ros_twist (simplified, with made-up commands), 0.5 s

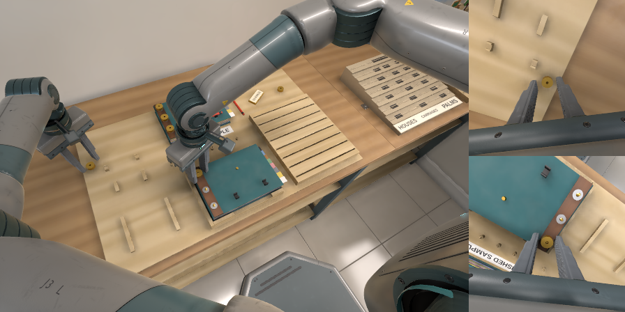R 512 205 76, 0 0 -100, -39 92 0, 33. L 704 465 40, 0 0 -100, -50 87 0, 38. Base. Camera 190 310 695, 45 -30 -84, -47 -88 6

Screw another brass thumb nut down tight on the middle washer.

right_twist: {linear: {x: 0.015, y: -0.030, z: 0.050}, angular: {x: 0.00, y: 0.00, z: 0.10}}
right_gripper: {position: 0.033}
left_twist: {linear: {x: 0.002, y: 0.000, z: -0.024}, angular: {x: 0.00, y: 0.00, z: 0.00}}
left_gripper: {position: 0.038}
cmd_vel: {linear: {x: 0.000, y: 0.000}, angular: {z: 0.000}}
